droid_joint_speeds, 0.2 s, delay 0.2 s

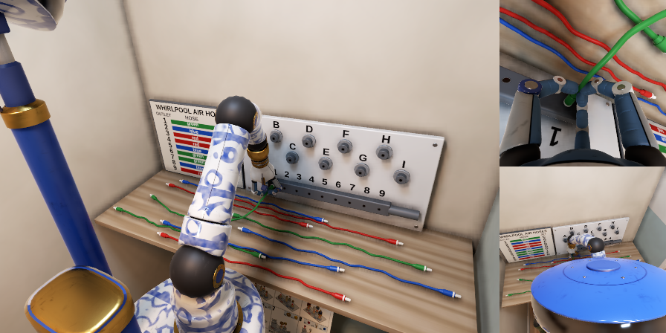R joints -5 40 14 93 -19 38 -62, 602 131 947, 22 1 -98, -2 100 1, 1, tips 0 -15 132, 5 1 133, -4 1 133. Torso joints 581. Base. Camera -286 -366 1655, 73 46 -50, 50 -87 -7

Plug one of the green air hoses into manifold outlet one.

[0.00, 0.00, 0.00, 0.01, 0.00, 0.00, 0.00, 0.82, 0.000, -0.045, 0.018, 0.076, 0.045, 0.027, -0.073, 0.045, 0.027, 0.000, 0.000, 0.000, 0.00]
